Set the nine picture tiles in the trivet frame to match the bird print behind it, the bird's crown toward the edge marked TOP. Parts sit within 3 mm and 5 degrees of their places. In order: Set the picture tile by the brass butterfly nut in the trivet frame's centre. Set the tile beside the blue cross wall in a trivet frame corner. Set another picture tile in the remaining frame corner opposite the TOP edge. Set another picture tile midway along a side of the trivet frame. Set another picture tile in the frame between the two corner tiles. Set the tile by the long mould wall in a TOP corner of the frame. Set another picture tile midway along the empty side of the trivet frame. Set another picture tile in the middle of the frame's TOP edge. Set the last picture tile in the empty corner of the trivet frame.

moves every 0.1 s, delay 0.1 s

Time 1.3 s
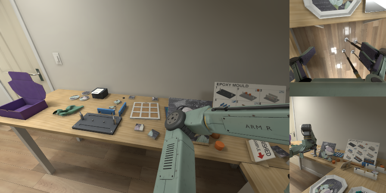C528 R580584261511599488470492405120e534578329

hold
R501500500
R505499499499497499500
R511497499497493497500
R519495499496489494500
R528493500494485491500e496498501
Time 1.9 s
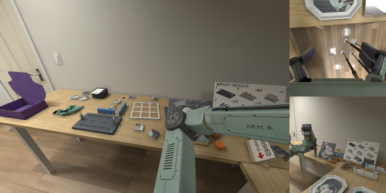C528 R582583261514598487475490404120e535578329

R536490500492481489500e496497501
R543485503490477486500e495496501
R551480507488473484500e495495501
R557474513486471481500e494495501
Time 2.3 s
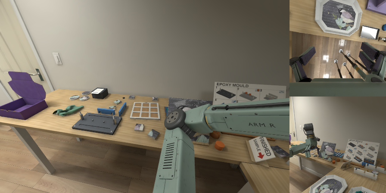C528 R597579261532593482499482402120e534577329

R563467520484470478500e494496501
R564460527483469475500e494496501
R566451535481468472500e494496501
R563443543480470468500e491497502
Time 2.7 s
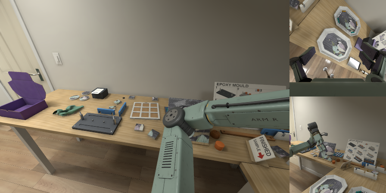C528 R622566268563576484530457415120e532574329

R555436549480473466500e491498502
R547428554481475464500e492495501
R538422554483480462500e491494501
R527419553485485460500e490494501
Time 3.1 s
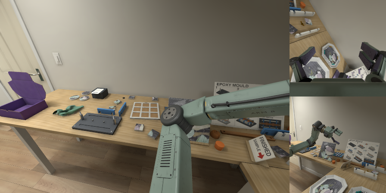C528 R646540288593537500531421447120e529571329

R515419549488490460500e491495501
R505423541492495462500e491495501
R497431530497501465500e492496501
R491439520501506469500e492497501
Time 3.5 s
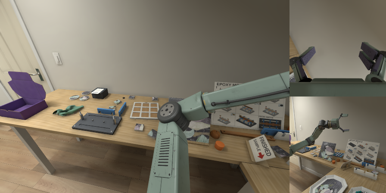C528 R654508307598486513491407466120e526568329

R489451510505509475500e493496500
R489464503508512481500e494496500
R492480496511514489500e494496500
R496495493513515496500e494496500
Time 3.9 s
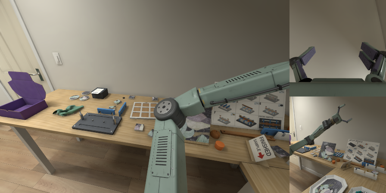C528 R650486313587451500454418465120e522564329

R499509494513514502500e494496500
R502521497512512508500e494494499
R505530501511509514500e494494499
R506538507510507518500e495494499
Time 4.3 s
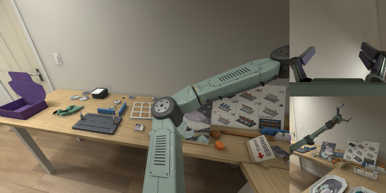C528 R649489311585455474448424461120e520563329

R506542513508504520500e495494499
R504544519507501521500e495494499
R502543522505499521500e496494499
R500541524504497521500e496494498
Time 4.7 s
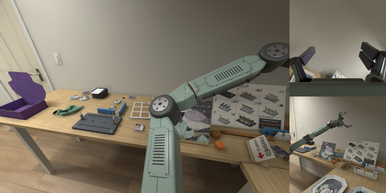C528 R652506315592483464466418454120e517561329

R499537524503496519500e496494498
R497531523502495516500e497495499
R496526521501495513500e497496499
R496520516500496510500e498497499
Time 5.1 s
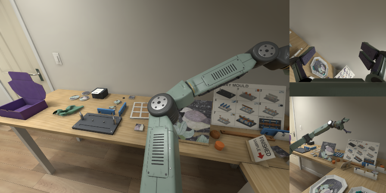C528 R651521325594509469492414449120e516559329

R497513511500497507500e499497499
R499507506501498504500e499496499
Re501498500
R500500500500500501500
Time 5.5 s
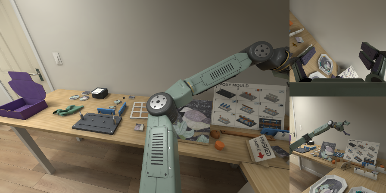C528 R650527330594520473503414449120e515558328

hold
hold
B502500499
B509498492
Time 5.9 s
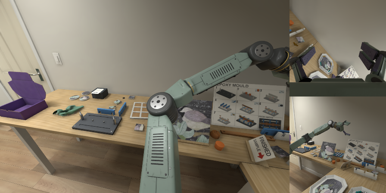C528 R650528330594520473504414449120e515558328

B522494480
B536490468
B548487458
B557484451
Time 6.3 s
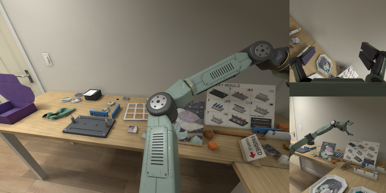C528 R650527331594520473504414449120e515558329

B560483448
B561482446
B556484450
B550486456
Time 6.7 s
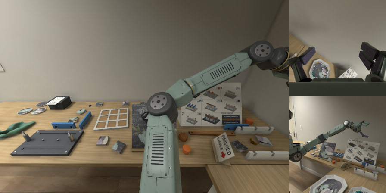C528 R650528330594521473504414449120e515558328

B540489465
B527493476
B512497489
hold
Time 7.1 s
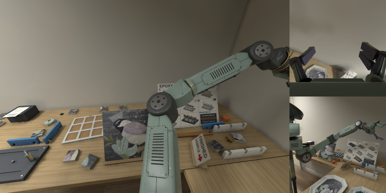C529 R650528330594521473504414449120e515558328

hold
hold
hold
hold
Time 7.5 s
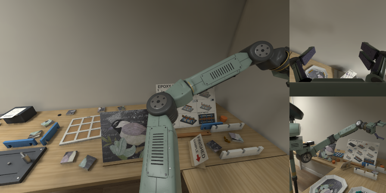C528 R650528330594520473504414449120e515558328

hold
R499505502500500501460
R498511505501499503460
R496520508502497507460
